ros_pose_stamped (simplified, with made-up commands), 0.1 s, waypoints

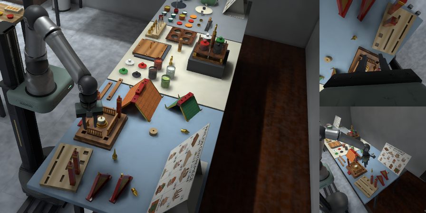R 467 -256 1087, 0 0 -100, -82 -57 0, 34. Base. Camera 990 -1183 2149, -17 73 -66, 95 31 10
pose: {position: {x: 0.4672, y: -0.2555, z: 1.0874}, orientation: {x: 0.885, y: -0.466, z: 0.000, w: 0.001}}
gripper: {position: 0.0342}
base: {forward: 0.0000, left: 0.0000, turn_left: 0.000}

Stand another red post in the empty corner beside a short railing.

pose: {position: {x: 0.4603, y: -0.3358, z: 1.0821}, orientation: {x: 0.810, y: -0.587, z: -0.002, w: -0.001}}
gripper: {position: 0.0348}
base: {forward: 0.0000, left: -0.0002, turn_left: 0.000}
